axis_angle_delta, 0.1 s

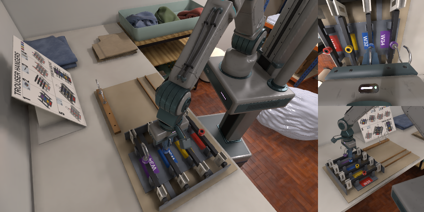R 501 354 127, 0 0 -100, 95 30 0, 4. Base. Camera 602 630 647, -16 -64 -75, -98 20 4

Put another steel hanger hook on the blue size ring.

position: 0.0 0.0 0.0; rotation: 0.00 0.00 -1.00 12.5; gripper: 0.0
base: 0.0 0.0 0.0
